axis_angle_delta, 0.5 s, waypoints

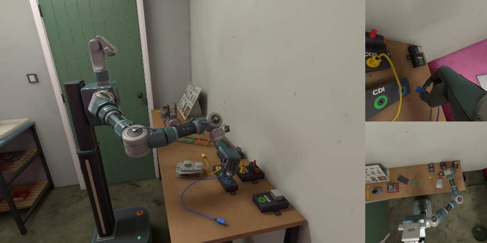R 574 -511 94, -22 -18 -96, 59 -81 2, 3, tips 16 34 124, 16 58 126, 6 45 64, -10 42 57, -22 42 52. Base. Camera 292 -1148 581, 15 93 -35, 98 -18 -5

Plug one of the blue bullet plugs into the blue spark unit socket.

position: 0.9 2.0 0.5; rotation: -0.45 0.42 0.79 21.1; gripper: 0.0; thumb: 0.1 0.8 -0.2; index: 0.1 -0.7 -0.2; middle: 0.0 0.0 0.0; ring: 0.0 0.0 0.0; little: 0.1 -0.1 0.1
base: 0.0 0.0 0.0
